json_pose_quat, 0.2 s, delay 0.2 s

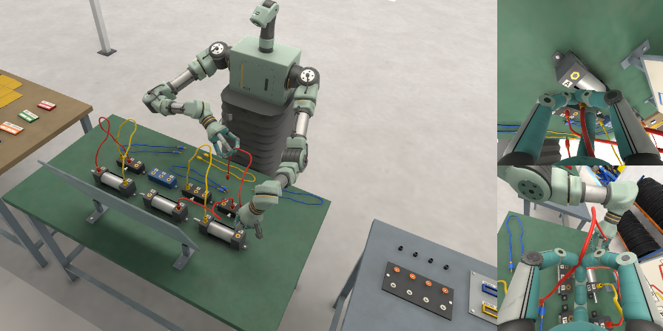R 451 69 281, 36 87 -35, 92 -39 0, 6, tips 0 -11 132, 8 6 132, -9 7 131. L 656 212 121, 9 -33 -94, 95 -24 18, 5, tips 0 -1 139, -5 -11 140, -7 17 135. Base. Camera 1346 515 1234, -65 -27 -71, -44 90 6
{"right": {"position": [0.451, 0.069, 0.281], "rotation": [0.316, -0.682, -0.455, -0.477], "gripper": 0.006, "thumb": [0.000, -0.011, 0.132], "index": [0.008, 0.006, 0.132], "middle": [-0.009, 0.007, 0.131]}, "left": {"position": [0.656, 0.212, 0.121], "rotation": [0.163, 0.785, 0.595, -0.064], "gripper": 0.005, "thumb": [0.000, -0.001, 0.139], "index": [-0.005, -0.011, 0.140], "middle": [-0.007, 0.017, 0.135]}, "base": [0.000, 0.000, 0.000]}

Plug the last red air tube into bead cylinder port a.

{"right": {"gripper": 0.000, "thumb": [0.000, -0.008, 0.130], "index": [0.005, 0.003, 0.129], "middle": [-0.005, 0.004, 0.128]}, "left": {"gripper": 0.018, "thumb": [0.000, -0.013, 0.132], "index": [-0.019, 0.012, 0.123], "middle": [0.017, 0.010, 0.125]}}
